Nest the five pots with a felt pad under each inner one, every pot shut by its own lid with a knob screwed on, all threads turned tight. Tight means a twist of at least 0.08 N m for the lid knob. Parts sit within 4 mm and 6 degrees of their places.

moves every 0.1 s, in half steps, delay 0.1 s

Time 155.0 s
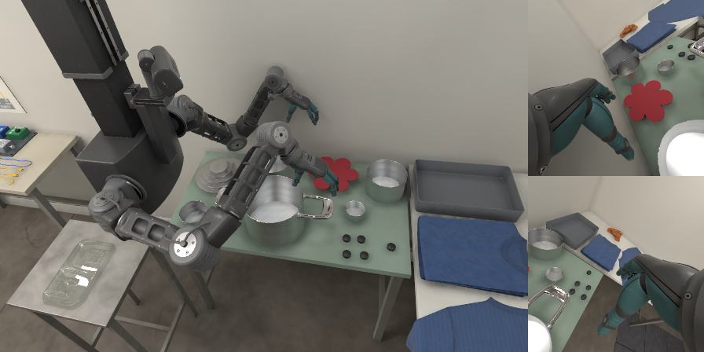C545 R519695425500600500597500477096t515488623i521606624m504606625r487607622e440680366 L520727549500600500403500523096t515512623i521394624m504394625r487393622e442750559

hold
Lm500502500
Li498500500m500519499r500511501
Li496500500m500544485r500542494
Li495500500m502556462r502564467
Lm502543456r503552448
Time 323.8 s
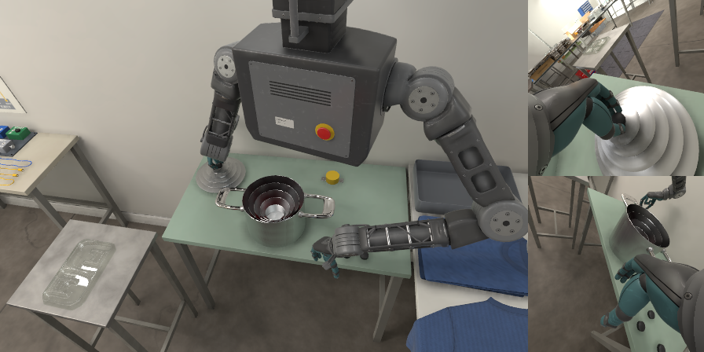C545 R525757392510599486446517583079t515500624i521593625m504594626r488594622e619673370 L419774545500600500586500551023t515473624i524436625m506434625r490458556e436688471

L502508494501630498500i497516494
L502506494501632498500e394418458
L502506492500632500500
L503508490498632499500e401400502
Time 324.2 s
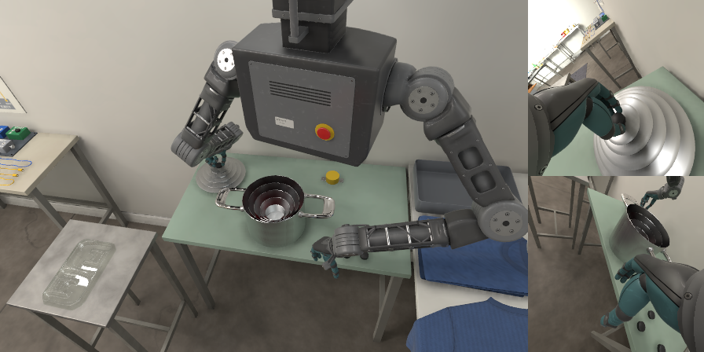C545 R525757392510599486446517583079t515500624i521593625m504594626r488594622e619673370 L419774545500600501593501465022t515473624i524437625m505434625r490457555e416673462

L503508490499632497500e413400523
L502506492499632497500e429408538
L501506492501632498500e452428539
L501506492501632498500
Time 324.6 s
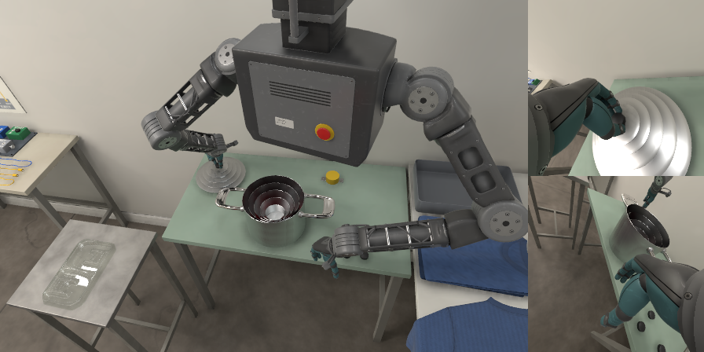C545 R524757392510599486446517583079t515500624i521593625m504594626r488594622e619673370 L419774545499600501530501405022t515473624i523437625m505434625r490457555e401655468

L500506494499632497500
L500506494499632497500
L499506496501632498500
L499508496501632498500
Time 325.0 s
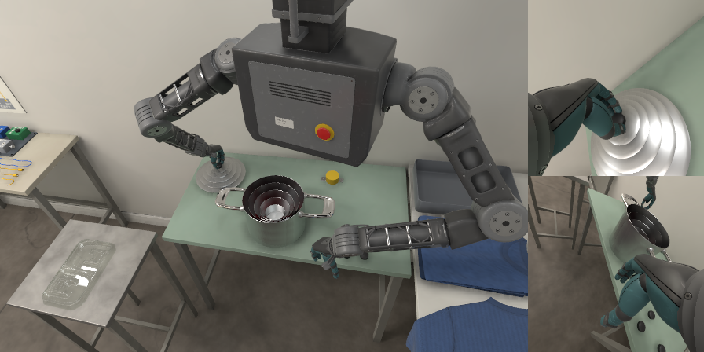C545 R524757392510599486446517583079t515500624i521593625m504594626r488594622e619673370 L419774545500600500444500417022t516473624i523437625m505435625r490457555e400654473

L499508496501632498500
L497508495500632500500
L497508495500632500500t500466486m500516493
L497508495498632499500
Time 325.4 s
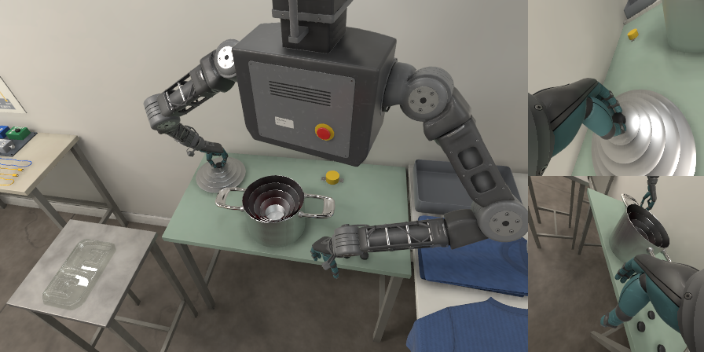C545 R524757392510599486446517583079t515500624i521593625m504594626r488594622e619673370 L419774545500600501400500491022t518473624i523436625m505435625r490457555e405658491

L499506497498632499500
L499506497498632499500
L499506497500632500500t498466486
L501506498500606500500t498482495i499508498m501509497
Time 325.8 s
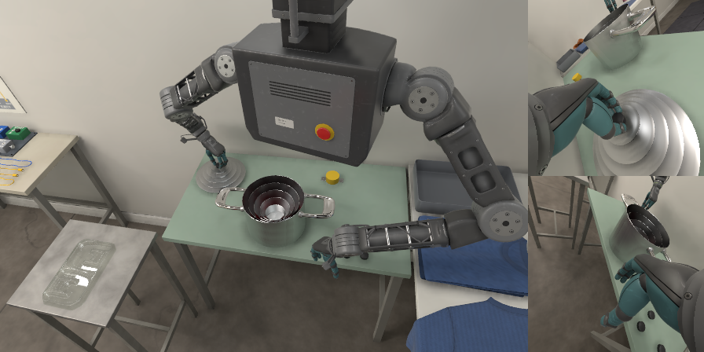C545 R524757392510599486446517583079t515500624i521593625m504594626r488594622e619673370 L419774545500600500431500572022t518472624i523436625m505435625r490457555e413661506

L501504498498558499500t501500500i500501500m500501500
L501502496498520499500t501502500i500498500m500498500
L501500496t500504500i500496500m499496500
L501500498500474500500t499508500i500490500m500490500r500501503e496504486
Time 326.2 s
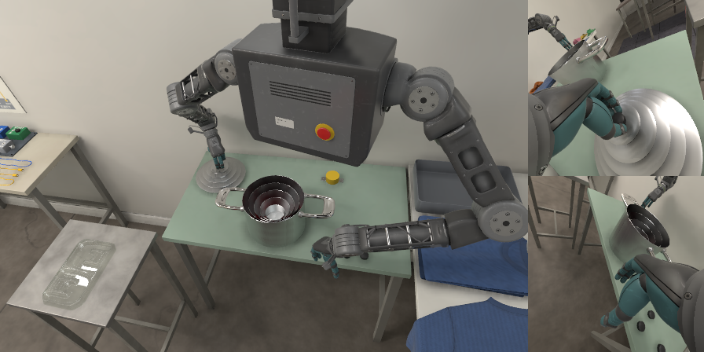C545 R525757392510599486446517583079t515500624i521593625m504594626r488594622e619673370 L419773545500600500462500592026t518475625i524435625m505433625r490457555e414661508

L501500498499426502500t498508500i500490500m501491500r500502506
L499502496497386501500t498505500i500494500m502495500r500502508
L499500497497372501500t498501500r500502506
L500500500500370500500t499499500r500501505
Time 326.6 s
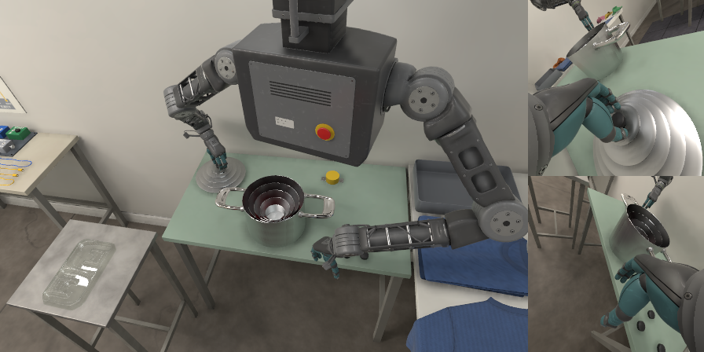C545 R525756392510599486446517583079t515500624i521593625m504594626r488594622e619673370 L419774544500600500420500559043t516483624i524425625m506425625r490459562e410661501

L502500501499370502500e454478414
L503500499499368502500
L503500499500368500500
L500498500502370501500
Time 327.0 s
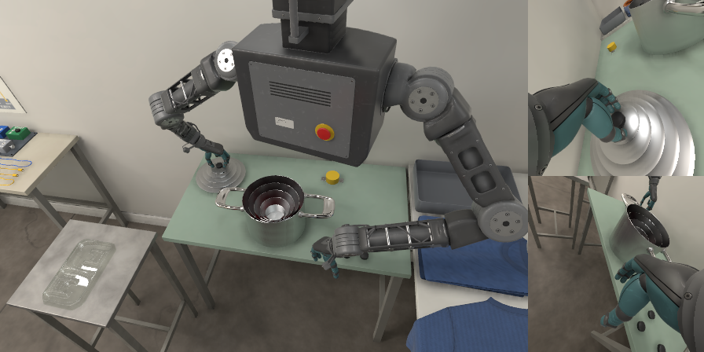C545 R525756392510599486446517583079t515500624i521593625m504594626r488594622e619673370 L419774544500600499403499474042t515482624i524425625m506425625r490460566e402656483

L502498501502370501500
L502498501499370502500
L504500501500368500500
L504500501500368500500
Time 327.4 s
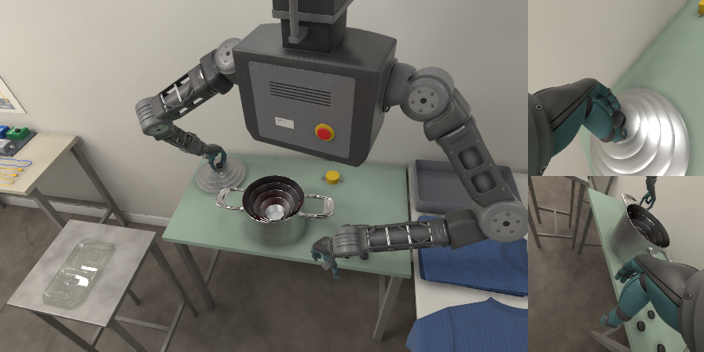C545 R525756392510599486446517583079t515500624i521593625m504594626r488594622e619673370 L419774544500600499459499409041t515482625i524425625m506425625r490460566e399652471

L504502499499370502500e515526471
L503500499499370502500
L504500501499370502500e554578463
L504500499499370502500
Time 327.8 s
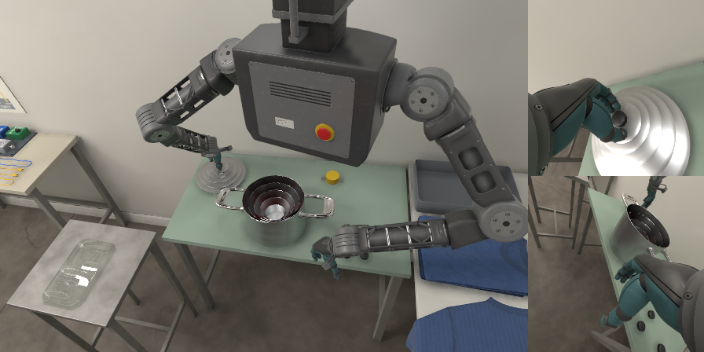C545 R524756392510599486446517583079t515500624i521593625m504594626r488594622e619673370 L419774544501600500547500412041t515482625i524425625m506425625r490460566e405661464

L503500503499370502500e588602486
L503500503497370501500
L503500503497370501500e603592531
L503500503497370501500
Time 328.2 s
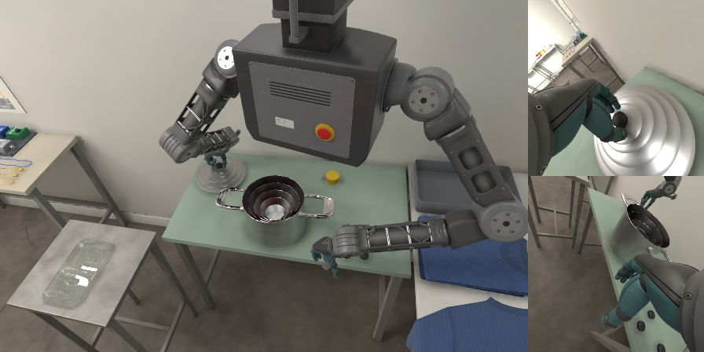C545 R525757392510599486446517583079t515500624i521593625m504594626r488594622e619673370 L419774544501600500598499481041t515482625i524425625m506425625r490460566e423680464

L501500504499370502500
L504500501497398501500
L506500502497446501500
hold
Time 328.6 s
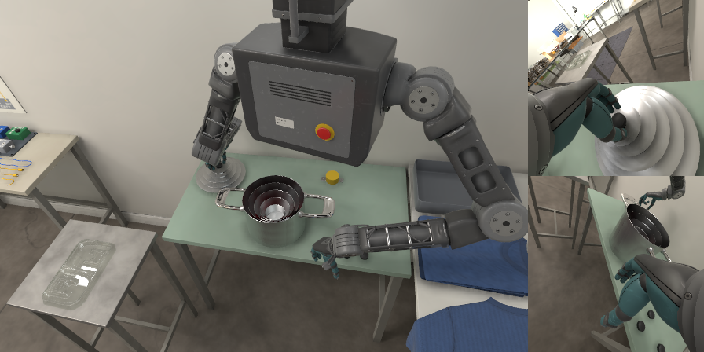C545 R525757392510599486446517583079t515500624i521593625m504594626r488594622e619673370 L420774544501600500583499556041t515482625i524425625m506425625r490460566e439690474

hold
L499498502500500500500
hold
L499500502500492500500
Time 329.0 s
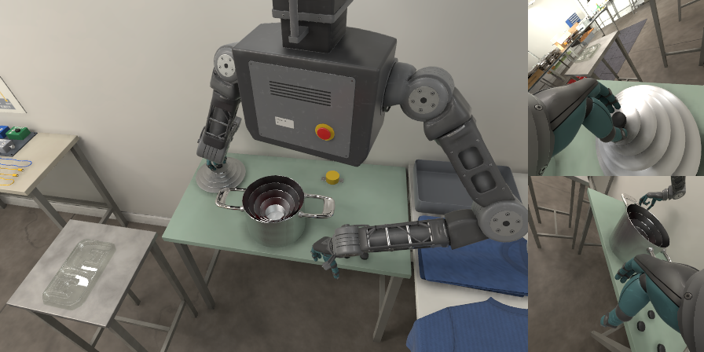C545 R525756392510599486446517583079t515500624i521593625m504594626r488594622e619673370 L420774544500600500582500558041t515482625i524425625m506425625r490460566e439690474

L499500502502450501500e523508533
L499500502502412501500
L501498503500426500500
hold
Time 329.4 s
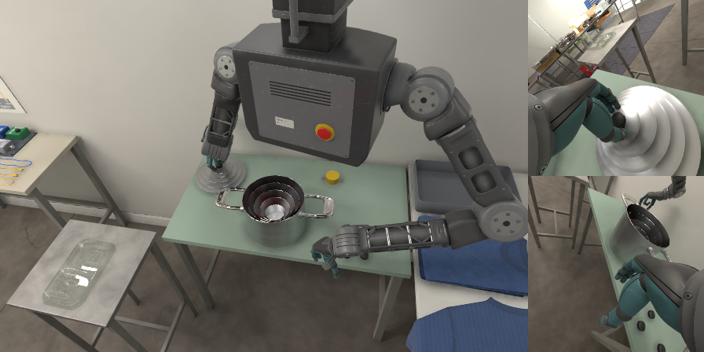C545 R525757392510599486446517583079t515500624i521593625m504594626r488594622e619673370 L420774544500600501554499584041t515482625i524425625m506425625r490460566e445692482

L499502496497494501500
hold
hold
hold
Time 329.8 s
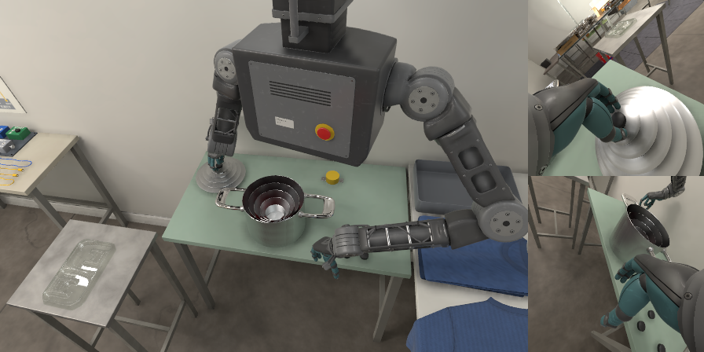C545 R525757392510599486446517583079t515500624i521593625m504594626r488594622e619673370 L420774544500600500548500588041t515482625i524425625m506425625r490460566e446692483

hold
L502498501
L502496501t500494500i500506500m500506500
Lt500488500i500512500m500512500
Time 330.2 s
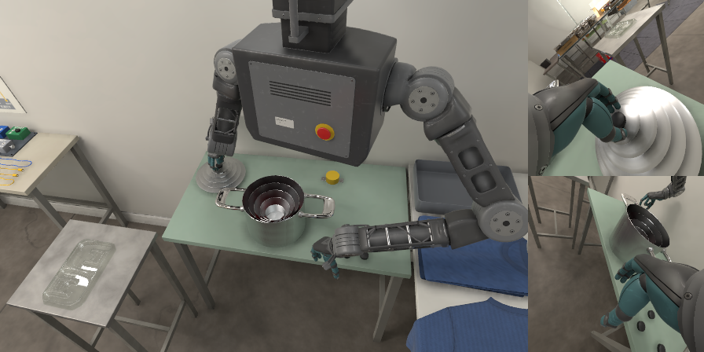C545 R525756392510599486446517583079t515500624i521593625m504594626r488594622e619673370 L420774544500600500548500588040t515481625i524426626m506426625r490460566e446692483

Lt500488500i500512500m500512500
Li500505500
Lt501488496i499504498m500504497r500500499
L500500500t502475491i498510496m499510495r500500497
Lt503466485i498515494m499515492
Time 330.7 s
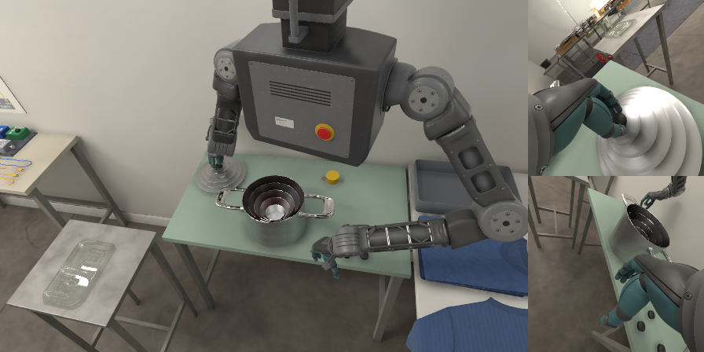C545 R525757392510599486446517583079t515500624i521593625m504594626r488594622e619673370 L420773544500600500548500588025t516474625i524434626m506433626r490460565e446692483

Lt503468487r500500497
L500500500t503467487i498518494m500518492r500500497
Lt503468487
L500502500r500500497
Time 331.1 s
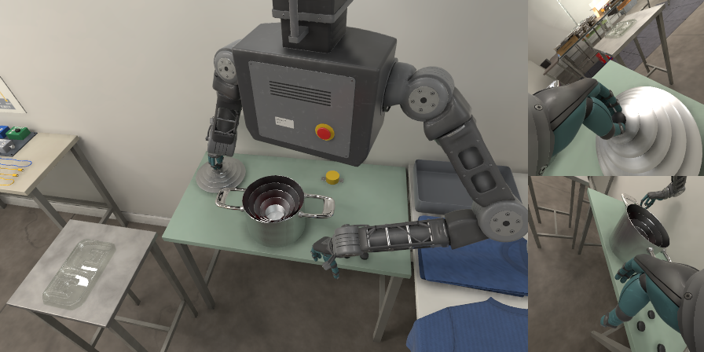C545 R525756392510599486446517583079t515500624i521593625m504594626r488594622e619673370 L420773544500600500548500588023t516472624i524435625m506433625r490460561e446692483

hold
L500504500500508500500t503467486r500499497
L500506500500550500500
L502506501501596498500e447486437
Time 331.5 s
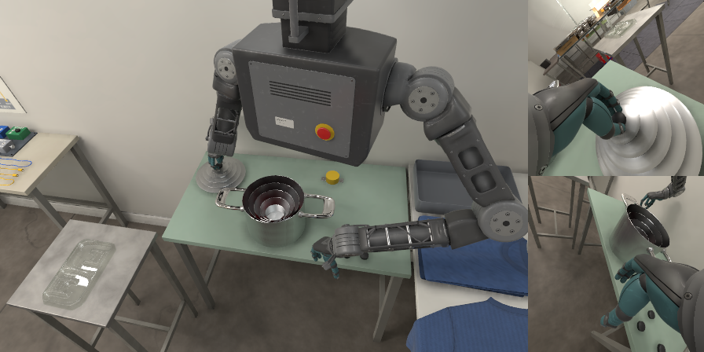C545 R525756392510599486446517583079t515500624i521593625m504594626r488594622e619673370 L420774544500600500552500586023t516472624i524435625m507433625r490459558e444692481

L503506497501624498500r500499499
L504506495501632498500
L504506495501632498500e402438433
L504506495501632498500r500499499
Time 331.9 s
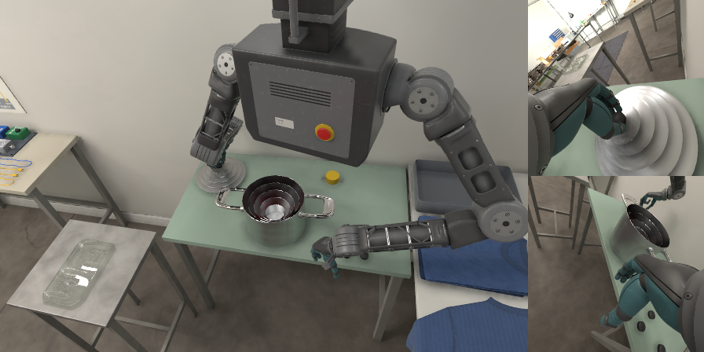C545 R525757392510599486446517583079t515500624i521593625m504594626r488594622e619673370 L420774544500600500598500520023t517472624i524435625m507433625r490458557e428684466

L504506495501632498500e394410470
L504506493501632498500
L504506493501632498500e407398514
L502506492501632498500e423402532
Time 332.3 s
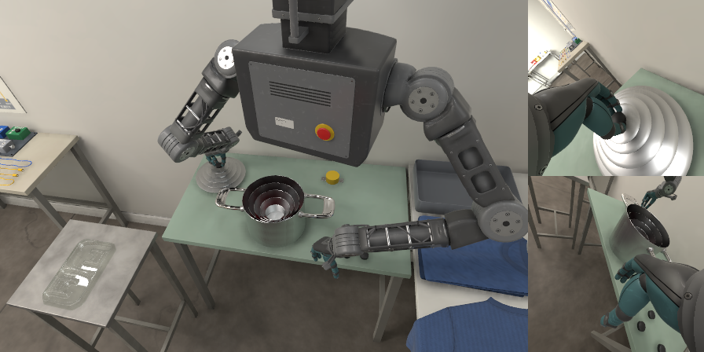C545 R525757392510599486446517583079t515500624i521593625m504594626r488594622e619673370 L420774545499600500576501436022t517472624i525435625m507434625r490457556e408665463

L502506494499632497500e441416540
L500506494499632497500
L502506494501632498500
L500506494501632498500
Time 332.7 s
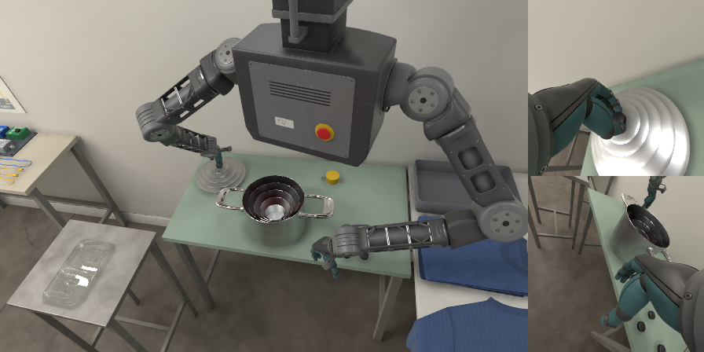C545 R524757392510599486446517583079t515500624i521593625m504594626r488594622e619673370 L420774545500600500497500400022t518472624i525435625m507434625r490457556e399653470

L498506493501632498500
L497506495501632498500t500468486m499517493r500499500e515526551
L497506495500632500500
L499508496500632500500
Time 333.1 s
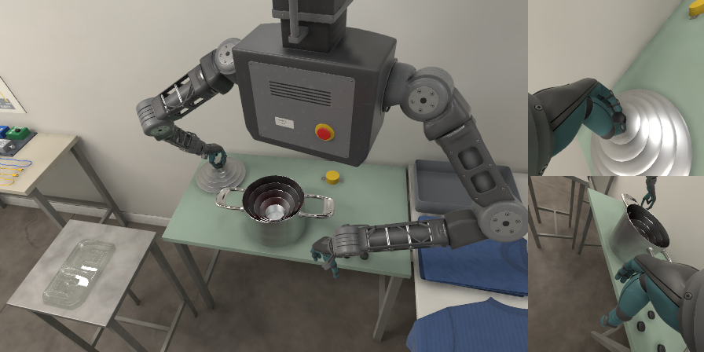C545 R524757392510599486446517583079t515500624i521593625m504594626r488594622e619673370 L420774545500600501420501440022t518472624i525435625m507434625r490457556e401656479

L497506497500632500500
L497506497498632499500
L497506497498632499500t499468487
L496506499500632500500
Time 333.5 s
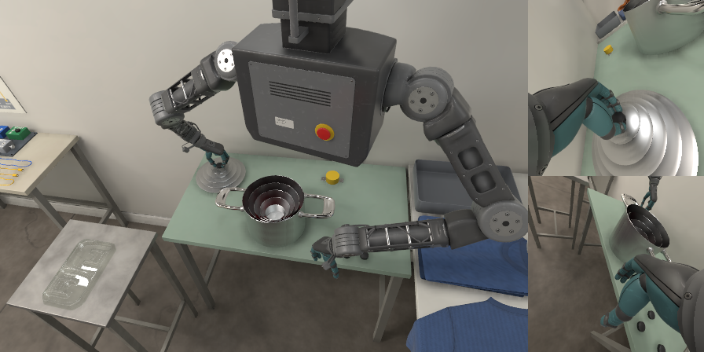C545 R524757392510599486446517583079t515500624i521593625m504594626r488594622e619673370 L419774544500600501403500525022t518471624i525435625m506434624r490457556e408660498

L498506499500632500500
L498506499500624500500t498475491i498513496m499513495
L500504500498582499500t499491498i499504499m500505499
L501502498498536499500t500501500i500499500m500499500
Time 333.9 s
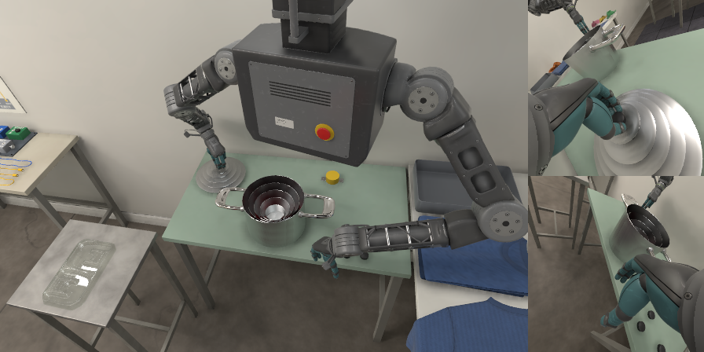C545 R525757392510599486446517583079t515500624i521593625m504594626r488594622e619673370 L419773545500600501455499589022t518472624i525435625m506433625r490457556e414661508

Lt500503500i500497500m501497500e505506497
L501500498500492500500t500504500i500495500m500495500
L501500498499450502500t499509500i499491500m500491500r500502504
L501498498499404502500t498508500i499493500m500493500r500503506
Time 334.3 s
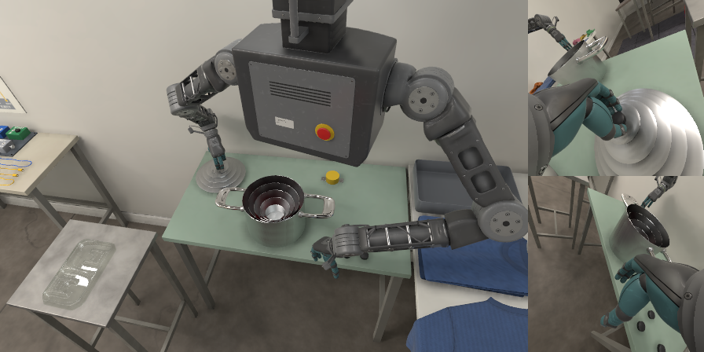C545 R525756392510599486446517583079t515500624i521593625m504594626r488594622e619673370 L419774544501600500457500590031t517476624i525431625m506429625r490457556e414662507

L499500497499376502500t498505500m500497500r500503507
L499500497499370502500t499501500r500501506e459488430
L502500501500370500500t499499500r500500504
L503500499500370500500
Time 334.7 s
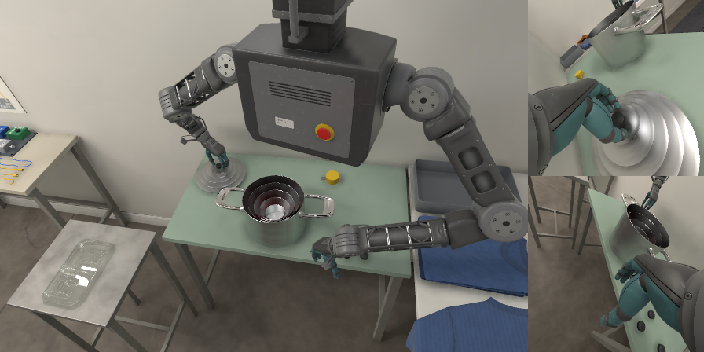C545 R525756392510599486446517583079t515500624i521593625m504594626r488594622e619673370 L419774544499600500404500530042t516482624i524425625m506425625r490460564e407659494

L500500500500370500500r500500501
L500500500500368500500r500500501
L502500501500368500500
L503500499499368502500
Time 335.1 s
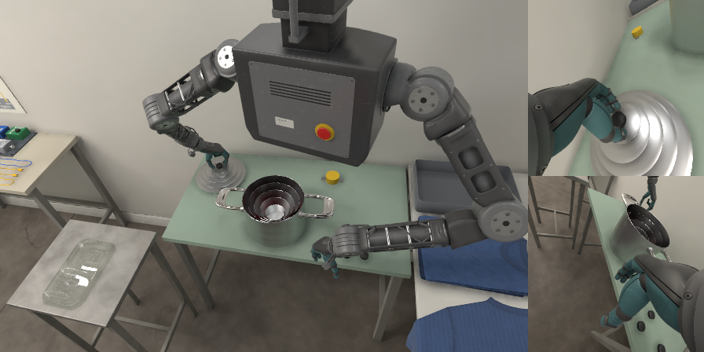C545 R525756392510599486446517583079t515500624i521593625m504594626r488594622e619673370 L419774544500600499417500444041t515481624i524425625m506425625r490460566e400654477

L502498501499370502500
L503498503501370503500
L504500501501370503500e508514475
L504500499499370502500
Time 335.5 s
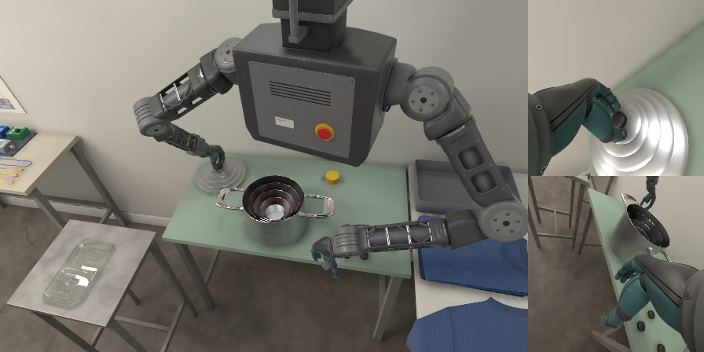C545 R525756392510599486446517583079t515500624i521593625m504594626r488594622e619673370 L419774544500600500492500400041t515481624i524425625m506425625r490460566e400653469

L502500501499370502500e541566465
L502500501499370502500
L504500501499370502500e580600473
L504500501499370502500
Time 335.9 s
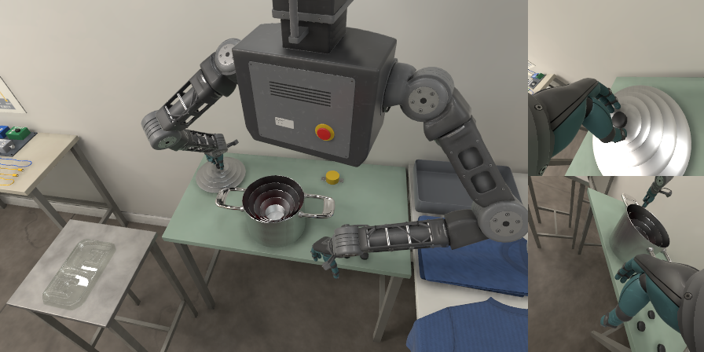C545 R525757392510599486446517583079t515500624i521593625m504594626r488594622e619673370 L419774544500600500573500432041t515481624i524425625m506425625r490460566e411668462

L503500505499370502500e601598518
L503500503497370501500
L503500503497370501500
L504500501497378501500e593556563
